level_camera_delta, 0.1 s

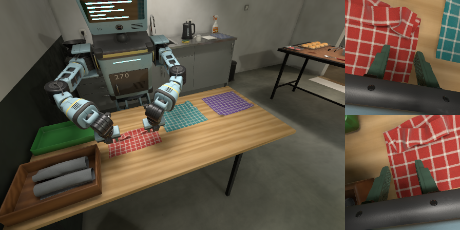R -349 618 634, -16 88 44, 94 0 33, 42. L -134 618 716, -17 88 45, 94 1 35, 42. Base. Camera 681, -2 59 81, 100 4 0

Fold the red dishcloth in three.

R505500486490500496500 L504502486489500496500
